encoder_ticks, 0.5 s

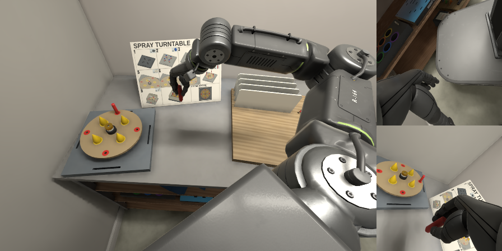R joints 92 72 -80 129 75 -70 41, 460 -228 1058, 0 0 -100, 95 31 0, 7, tips 13 29 104, 20 49 105, 5 49 105, -8 36 48, -18 35 44. L joints 13 35 -106 61 -12 -19 65, 110 257 432, -30 35 -89, -57 68 46, 81, tips 13 10 103, 18 -89 104, 3 -90 105, -11 -90 102, -24 -88 86. Torso joints 713. Base. Head -32 52. Camera 115 -41 1376, 52 -33 -79, -53 -85 0
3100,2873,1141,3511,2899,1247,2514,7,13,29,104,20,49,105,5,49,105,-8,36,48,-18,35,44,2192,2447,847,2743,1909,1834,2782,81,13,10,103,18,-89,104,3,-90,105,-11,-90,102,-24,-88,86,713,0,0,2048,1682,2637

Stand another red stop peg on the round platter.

3091,2591,1111,3417,2870,1283,2508,0,14,36,102,19,45,104,5,47,104,-8,36,48,-18,35,44,2192,2449,846,2747,1909,1831,2782,81,13,10,103,18,-89,104,3,-90,105,-11,-90,102,-24,-88,86,712,0,0,2048,1682,2637
